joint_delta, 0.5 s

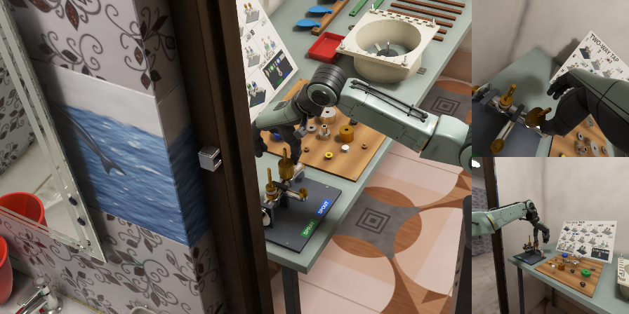R joints -76 5 107 -6 -75 9, 214 511 105, 0 0 -100, 41 91 0, 65, tips 15 16 149, 31 100 150, 8 100 150, -13 49 80. Torso joints 789. Camera -1084 283 1347, 71 18 -68, 15 -98 -10

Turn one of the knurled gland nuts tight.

R466553433480510534506t506493500i500500500m500500500r500500500
